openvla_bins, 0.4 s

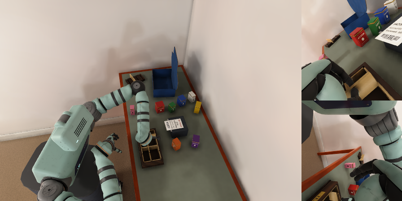R -175 238 1082, 49 43 76, -35 -70 62, 70, tips 13 -1 105, 18 81 106, 3 81 105. L -8 225 1297, 19 58 79, 17 77 -61, 0, tips 15 -30 90, 16 -44 92, 6 -38 52. Base. Camera 1956, 0 -66 -75

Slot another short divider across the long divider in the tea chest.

128 128 128 128 128 128 220 128 128 128 128 128 128 128 128 128 128 135 135 128 128 128 1 128 128 128 128 128 128 128 128 128 128 128 128
